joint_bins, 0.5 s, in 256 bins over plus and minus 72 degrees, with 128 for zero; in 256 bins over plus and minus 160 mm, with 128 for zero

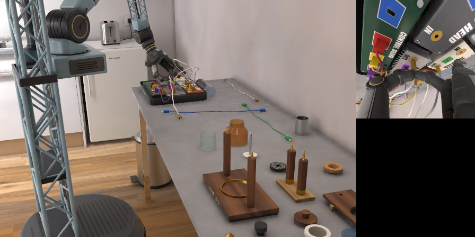R joints -35 47 4 113 -62 42 75, 605 240 89, 30 -46 -84, 93 35 14, 0, tips 0 -12 159, 30 102 174, 0 7 161, -30 95 176. Torso joints 574. Base. Camera -250 -1659 599, 41 85 -33, 90 -44 -3

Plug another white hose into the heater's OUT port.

127 130 127 128 127 127 130 0 128 127 128 128 133 125 128 130 129 128 136 124 128 128 128 128
